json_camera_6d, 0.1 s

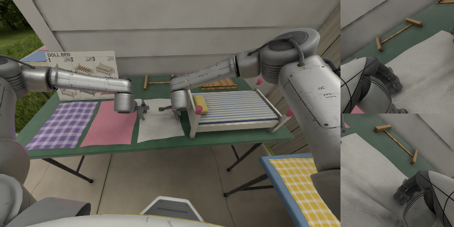R 33 0 730, 7 64 76, -6 -76 65, 57, tips 12 13 134, 25 89 135, 6 84 136, -12 84 131. L -158 7 723, 11 64 76, 6 76 -65, 39, tips 14 -23 134, 25 -78 135, 6 -78 135, -11 -78 131. Base. Head 6 48. Camera 568, 0 -67 -75
{"right": {"position": [0.033, 0.000, 0.730], "rotation": [-0.996, 0.091, 0.016, -0.059, -0.760, 0.648], "gripper": 0.057, "thumb": [0.012, 0.013, 0.134], "index": [0.025, 0.089, 0.135], "middle": [0.006, 0.084, 0.136], "ring": [-0.012, 0.084, 0.131]}, "left": {"position": [-0.158, 0.007, 0.723], "rotation": [0.992, -0.114, -0.044, 0.059, 0.762, -0.645], "gripper": 0.039, "thumb": [0.014, -0.023, 0.134], "index": [0.025, -0.078, 0.135], "middle": [0.006, -0.078, 0.135], "ring": [-0.011, -0.078, 0.131]}, "base": [0.000, 0.000, 0.000], "head": [0.105, 0.837]}

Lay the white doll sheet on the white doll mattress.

{"right": {"position": [0.033, 0.000, 0.730], "rotation": [-0.996, 0.091, 0.016, -0.059, -0.759, 0.648], "gripper": 0.060, "thumb": [0.012, 0.013, 0.134], "index": [0.025, 0.089, 0.135], "middle": [0.007, 0.089, 0.136], "ring": [-0.012, 0.089, 0.131]}, "left": {"position": [-0.158, 0.007, 0.723], "rotation": [0.992, -0.115, -0.045, 0.059, 0.761, -0.646], "gripper": 0.057, "thumb": [0.012, -0.013, 0.134], "index": [0.025, -0.089, 0.135], "middle": [0.006, -0.089, 0.135], "ring": [-0.011, -0.090, 0.131]}, "base": [0.000, 0.000, 0.000], "head": [0.106, 0.837]}
